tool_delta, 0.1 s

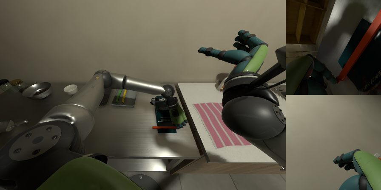R 230 84 303, -27 -10 96, 93 -27 23, 96, tips 15 -12 123, 21 106 124, 4 106 125, -13 107 122, -28 104 102. L 220 520 294, 54 83 14, 0 -17 99, 14, tips 15 -26 125, 15 -67 125, 6 -44 74, -10 -40 66, -22 -39 59. Camera 555, 0 70 72, 100 0 0

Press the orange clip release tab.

R500500500 L500500500500500500501t500500500i500499500m500499500r500500500l500500500
